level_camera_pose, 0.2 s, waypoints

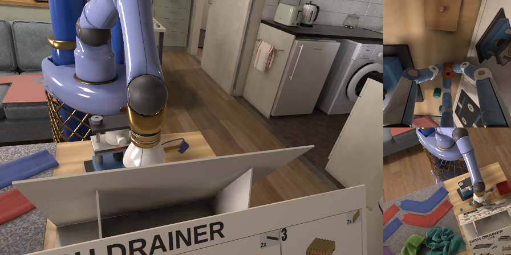R -56 460 446, 0 100 0, -7 0 -100, 20, tips 0 -17 146, 17 9 147, -15 9 146. Base. Camera 1285, 6 52 85, 99 -12 0
R486615361500600500493500400020t500500500i500500500m500500500 B500500500

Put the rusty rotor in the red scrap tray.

R486615361500600500493500400005t500507497i492496497m507496497
